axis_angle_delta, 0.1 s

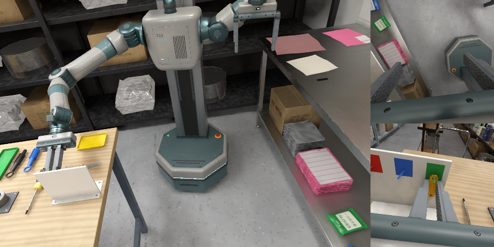R 904 -313 97, 91 21 -35, 23 -97 0, 15. L 411 398 322, 0 0 -100, 0 -100 0, 128. Base. Camera 1381 311 736, -76 -18 -63, -14 98 -12

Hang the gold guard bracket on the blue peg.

right position: -1.4 -0.3 0.5; rotation: 0.03 -0.84 -0.55 0.1; gripper: 0.0
left position: 0.0 0.0 0.0
base: 0.0 0.0 0.0
